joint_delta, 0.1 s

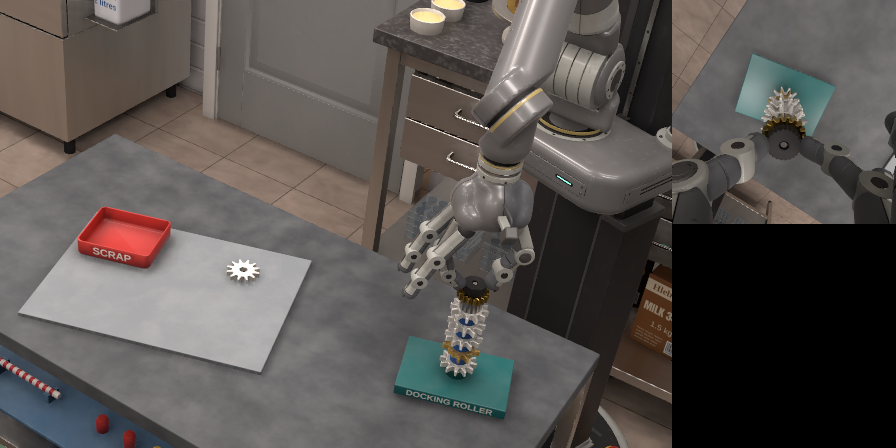R joints -14 20 14 106 -23 64 48, 519 225 206, 0 0 -100, 82 -57 0, 27, tips 0 -26 175, 30 99 175, 0 24 178, -30 98 175. Torso joints 840. Camera 1533 1016 1154, -56 -60 -57, -78 62 10

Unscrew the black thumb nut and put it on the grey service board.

R533503541500483502269485t500516494i500500500m500473490r500497502
